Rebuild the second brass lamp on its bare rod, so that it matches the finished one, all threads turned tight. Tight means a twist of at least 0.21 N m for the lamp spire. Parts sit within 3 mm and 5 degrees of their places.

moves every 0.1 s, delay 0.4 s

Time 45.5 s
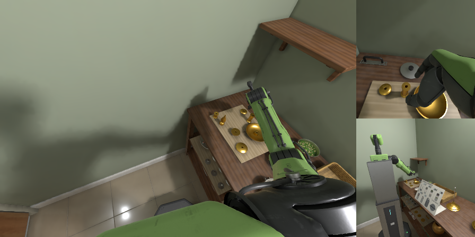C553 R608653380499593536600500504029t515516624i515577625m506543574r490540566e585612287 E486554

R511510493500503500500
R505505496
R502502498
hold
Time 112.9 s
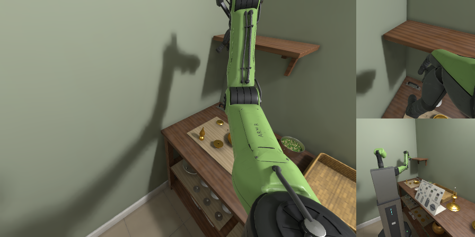C539 R549549419471589534578502562034t515513610i515580611m507544575r490540566e547564342 E467540

R513552502500512499500
R513553501500511499500
R512553500500510499500
R513552499500510500500
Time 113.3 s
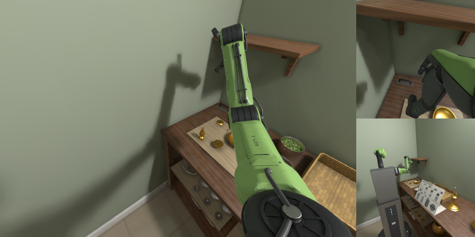C539 R555572422480590539590501544034t515513610i515580611m507544575r490540566e553578337 E467540

R513552498500509500500
R513553498500507499500
R512553497501506499500
R512553495501506500500
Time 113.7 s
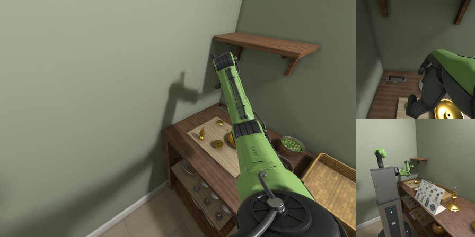C539 R560595422487590542596500529034t515513610i515580611m507544575r490540566e558589332 E467540

R512552494501505500500
R513551493501504500500
R512550492501503500500
R511546492501502501500
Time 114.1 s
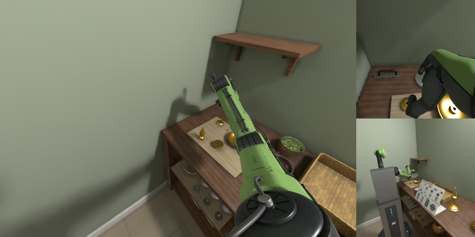C539 R566618421492590544598499519034t515513610i515580611m507544575r490540566e562598326 E467540

R509535493
R506524495501501500500
R503512497
R500504499500500500500
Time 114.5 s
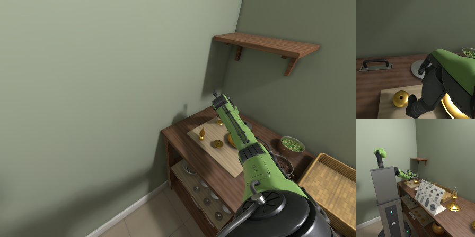C539 R571637419494589545599499515034t515513610i515580611m507544575r490540566e564604321 E467540

R499499500
hold
R500500501
R499503504500497500500
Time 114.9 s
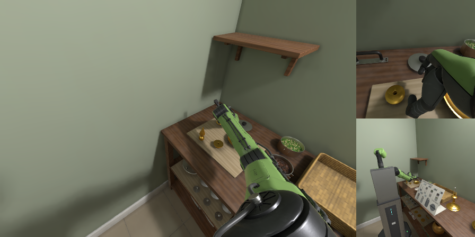C539 R573646417494588546599500514034t515513610i515580611m507544575r490540566e565607318 E467540

R496508509500494500500
R494513513500491500500
R493515515500489500500
R493515514500490500500
R493513512500491500500
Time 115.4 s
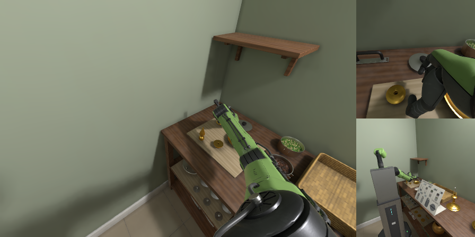C539 R573647418492589546599500517034t515513610i515580611m507544575r490540566e564607318 E467540

R494511511501492500500
R495510509501494500500
R497508506500495500500
R498506504500496500500
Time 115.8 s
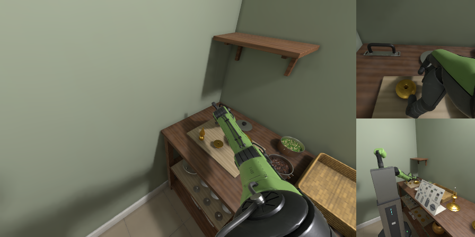C539 R570653424486589544595500531034t515513610i515580611m507544575r490540566e559607321 E467540

R498503502
R499501500
hold
hold
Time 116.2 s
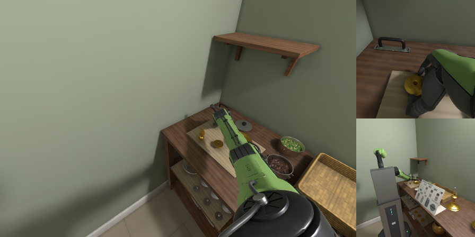C539 R568658428482589543592500540034t515513610i515580611m507544575r490540566e556606323 E467540

R499501500t501504497i501495497
hold
Rt501505497
Rt500504499i499502500
Rt500505500
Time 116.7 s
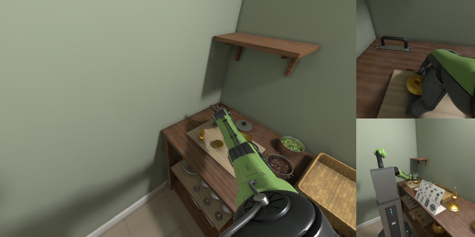C539 R567658428481588543591500541032t516514609i516580610m507544574r490540566e555606323 E467540

Rt500503499i501495498m500500499
Rt500503499m500500498r500500498
R502501500m500500497r500500497
Rm500500497
Rr500501498
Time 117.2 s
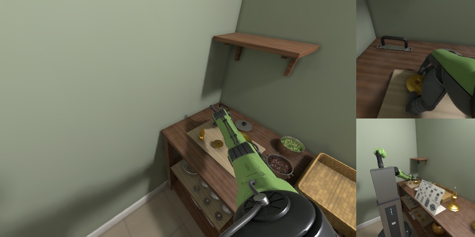C539 R567658428481588543591500541027t516519607i516579609m507544574r490540566e555606324 E467540

Rt500504500i500496500m500500498r500501498
hold
R500497500
R500492500500501500500
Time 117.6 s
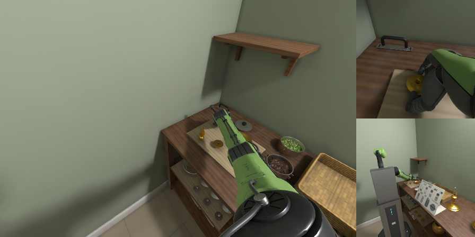C539 R567658428481588543591500541026t517519606i517576607m507544570r490541563e556606323 E467540

R500487500500503500500t500506499i500495499m500500499r500500499
R500482500500503500500
R498474501500503500500t500507498i501493498m500500498r500500498
R495464502500503500500
R490455504500503500500
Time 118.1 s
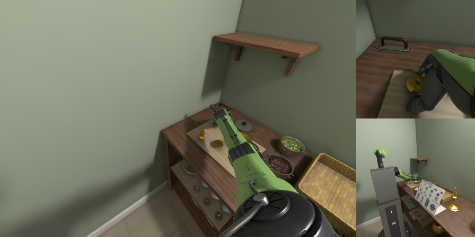C539 R567656428482589543592500540026t516519607i516576608m507544569r490541561e556605323 E467540

R485450504t501508497i502491497m500500498r500501499
R482447504500499500500
R481446503500498500500t501510498i502490497m500501498r500501498
R480446502500497500500
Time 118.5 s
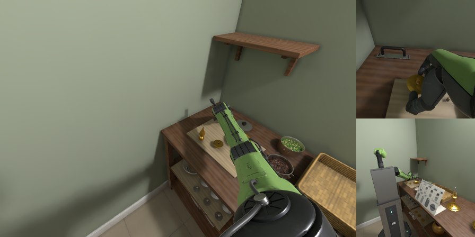C539 R566644429484589544594499535025t516520607i516576608m507544568r490541560e557603325 E467540

R480447501500495500500t500511497i501488496m500501498
R480447500500494500500
R480447498500494500500m500500498r500501499
R480447497500493500500
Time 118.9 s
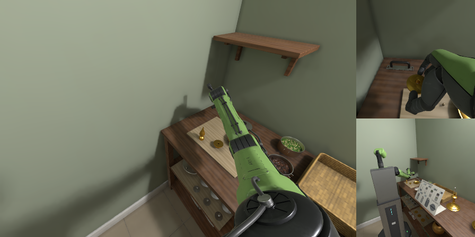C539 R559621430484589543593500536025t517520607i517576608m507544565r490542558e555597329 E467540

R479448496500492500500
R479448495500491500500
R479447494500490500500
R480448493500490500500
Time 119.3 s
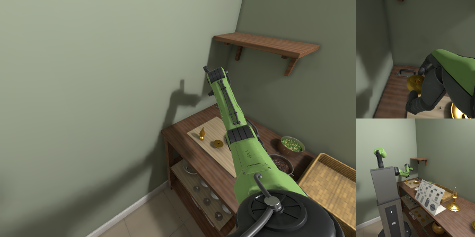C539 R551601430481588542591500543025t517520607i516576608m507545564r490543557e552592333 E467540

R480448491500489500500
R479448490500488500500
R479448489500488500500
R480449488500487500500
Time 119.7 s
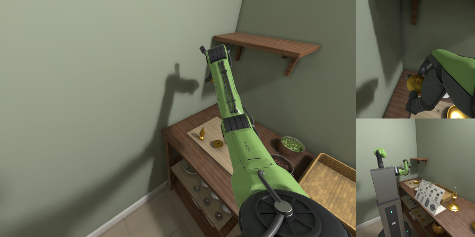C539 R541576427474588539583500556025t517520607i516576608m507545563r490543557e545580339 E467540

R480449487500487500500
R480450486500487500500
R481452485500486500500
R483459486500488500500
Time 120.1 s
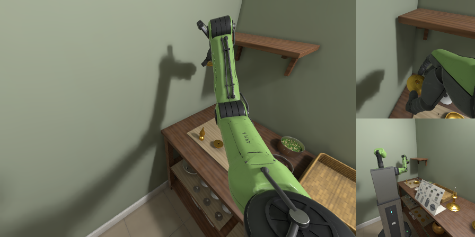C539 R532554423468588534572500570025t517520607i516576608m507545563r490543557e538567342 E467540

R488470490500492500500
R493482494500495500500
hold
R499498500
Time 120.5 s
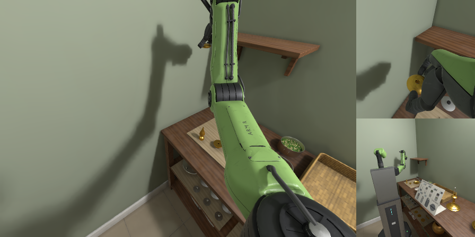C539 R524533416462589527556499583025t517520607i516576608m507545563r490543557e531552343 E467540

hold
R499499499500500500500
R500499499 B496500504
B484500512
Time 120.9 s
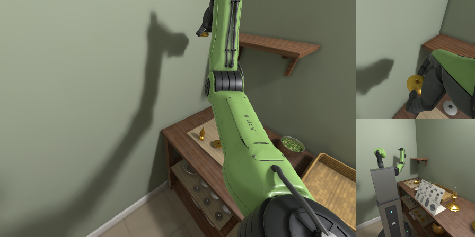C539 R521527414460588524551500586025t517520607i516576608m507545563r490543557e530548343 E467540

B470499520
B465499523
R501496493 B473500518
R500499499 B487500507
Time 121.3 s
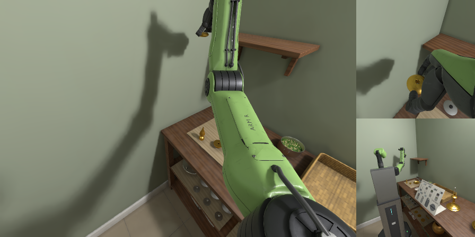C539 R521527414460588524551500586025t517520607i516576608m507545563r490543557e530548342 E467540

B498500498
B501500490
B501500482
B500500475
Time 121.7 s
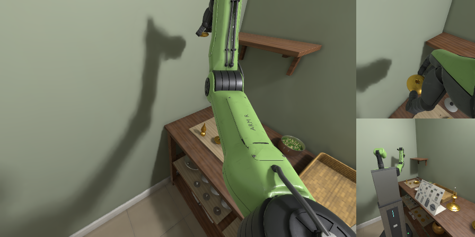C539 R521526414460588525551499586025t517520607i516576608m507545563r490543557e529548345 E467540

R504496495 B500500469
B500500463
B500500457
B500500451
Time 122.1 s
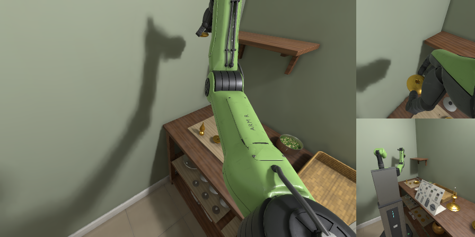C540 R521528414460589524551500586025t517520607i516576608m507545563r490543557e532548342 E467540

B500500446
R502498498 B500500441
B500500436
B500500431
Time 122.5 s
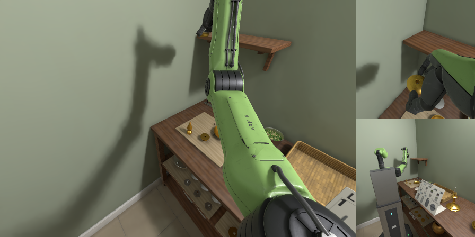C539 R522527414460589524551500586025t517520607i516576608m507545563r490543557e531548342 E467540

B500500428
R501499498 B500500424
B500500421
B500500419
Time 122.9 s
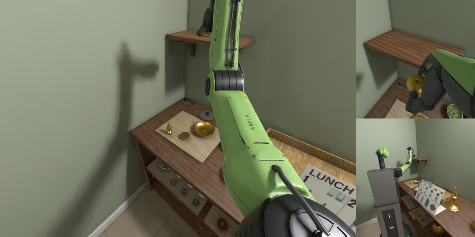C539 R522527414460588524551500586025t517520607i516576608m507545563r490543557e534548342 E467540

B500500417
B500500416
B500500414
R501499498 B500500415
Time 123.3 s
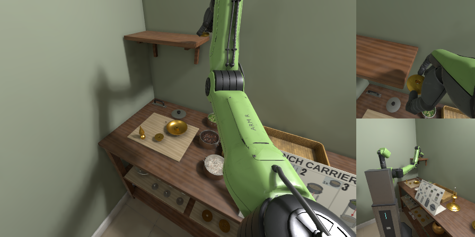C539 R522527414460588524551500586025t517520607i516576608m507545563r490543557e534548342 E467540

B500500414
B500500416
B500500417
B500500419
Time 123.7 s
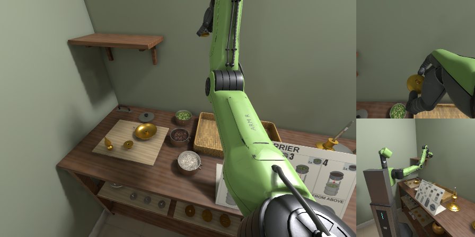C539 R522527414460589524551500586025t517520607i516576608m507545563r490543557e534548342 E467540

B500500421
B500500424
B500500428
R499500499 B500500432
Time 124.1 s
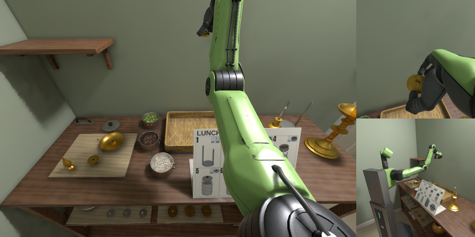C539 R522527414460589524551500586025t517520607i516576608m507545563r490543557e530548343 E467540

B500500437
B500500441
R499499499 B500500447
B500500452
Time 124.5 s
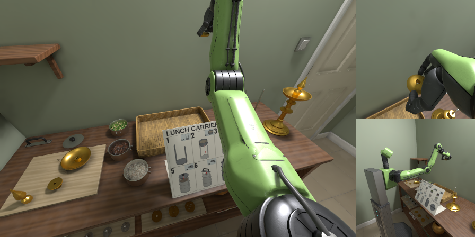C539 R522527414460588524551500586025t517520607i516576608m507545563r490543557e533548342 E467540

B500500458
R499500499 B500500464
B500500470
B500500477
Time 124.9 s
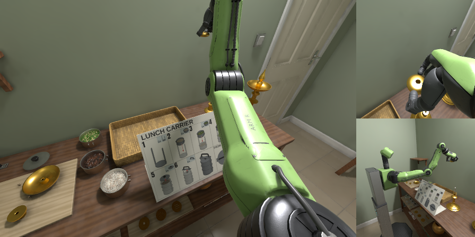C539 R522527414460588524551500586025t517520607i516576608m507545563r490543557e532548342 E467540

B500500484
R498500499 B500500491
hold
hold
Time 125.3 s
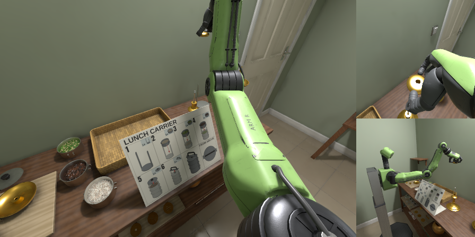C539 R522527414460588524551500586025t517520607i516576608m507545563r490543557e531548343 E467540

R497509502500502500500
R496520505500504500500
R494534508500506500500
R492543509500507500500
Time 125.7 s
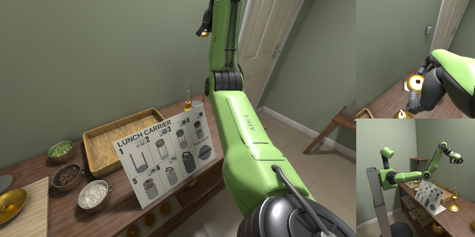C539 R521527414460588524551500586025t517520607i516576608m507545563r490543557e530548343 E467540

R491548509500507500500
R491550508500507500500
R491551507500506500500
R491551506500505500500
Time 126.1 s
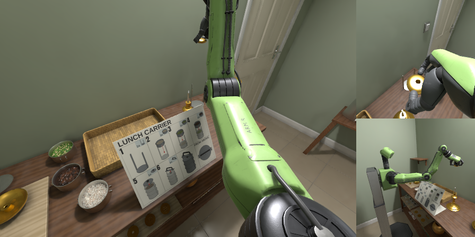C539 R519538417462588527557500582025t517520607i516576608m507545563r490543557e530560343 E467540

R492551505500504500500
R493551504500503500500
R493548503500502500500
R493545502500501500500
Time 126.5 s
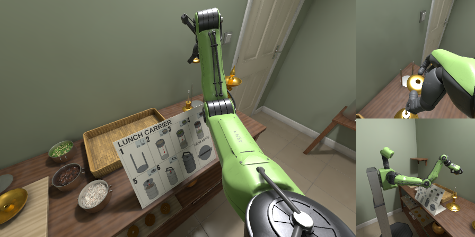C539 R515560421465589530564500576025t517520607i516576608m507545563r490543557e531577341 E467540

R495534501500501500500
R497522500
R498510499
R499503499
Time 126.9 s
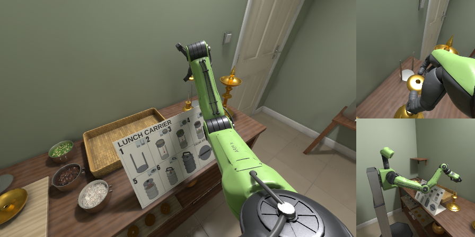C539 R512582422466589532568499574025t517520607i516576608m507545563r490543557e533591336 E467540

hold
hold
R500500499500499499500
R500501499500498498500
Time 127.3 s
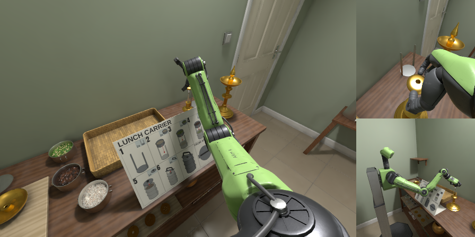C539 R511591423466589532568499573025t517520607i516576608m507545563r490543557e533594334 E467540

R500502499500498498500
R499502499500498498500
R499502499500498498500
R499503499500498498500
R500504499
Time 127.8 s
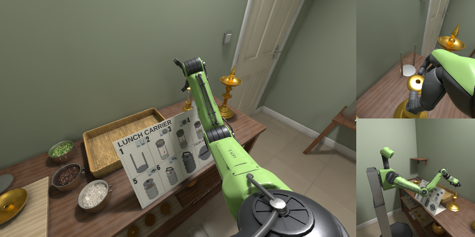C539 R511591423467589531567498574025t517520607i516576608m507545563r490543557e534595334 E467540

R500505499
R500506500
R500508500
R500516499
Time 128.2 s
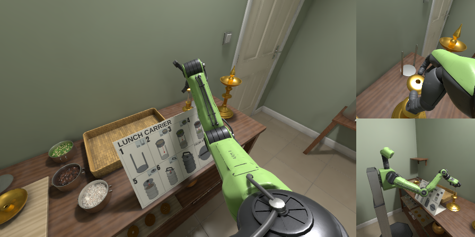C539 R511593422469590530565497576025t517520607i516576608m507545563r490543557e534596334 E467540

R500523499500501500500
R500525500
R500524500
R499520499
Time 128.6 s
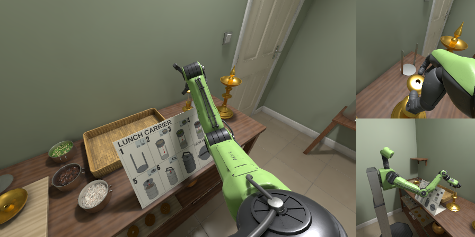C539 R511597422469590531565496576025t517520607i516576608m507545563r490543557e535598332 E467540

R499515499
R500511499
R500508500
R500505500
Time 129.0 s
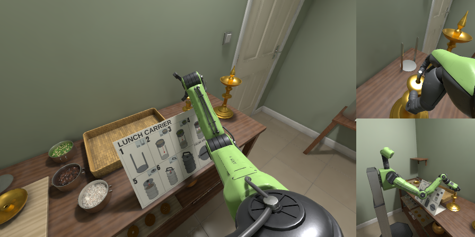C539 R511606422469590531565497576025t517520607i516576608m507545563r490543557e536602330 E467540

hold
hold
R499500499500500500500t500510497i501490499r500500499
Rt502506506i500500509m500500501
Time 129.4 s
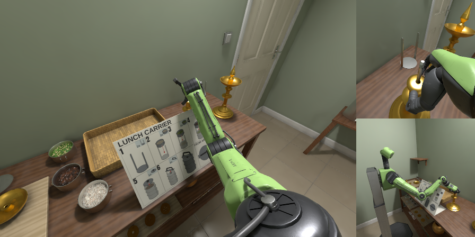C539 R511612422469590531565497576025t517520607i516576608m507545563r490543557e537605328 E467540

Rt500493515i498512516m500499505r500498502
R500502500t499476517i497529513m500500507r500497506
Rt497469511i499524507m500499509r500499507
Rt499475503i501513501m500500507r500500507
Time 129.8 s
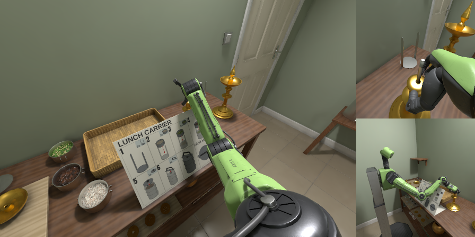C539 R511612422469590531565496576024t517521608i516576610m507545563r490543556e537605328 E467540

Ri502503500r500499505
Rt500495498
hold
Ri500501500
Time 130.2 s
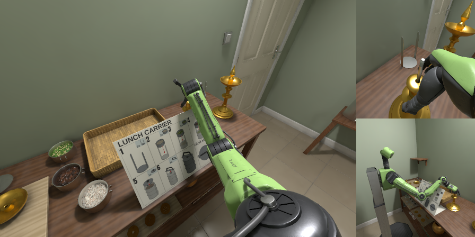C539 R511613422469590531565497576065t515493625i514604624m507544573r490541563e537605328 E467540

hold
hold
hold
hold
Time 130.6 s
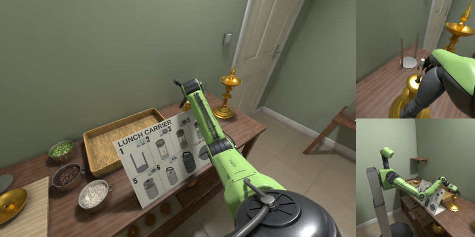C539 R511612422469590531565496576070t516489623i515604624m507544574r490540566e537605328 E467540

hold
R504493495500502500500t500506502i500494502
R509484489500504500500t500518502i500485502
R509479480500505500500i500485501
R504478473500505500500i500489500
R492482465499502501500t500502500i500499500
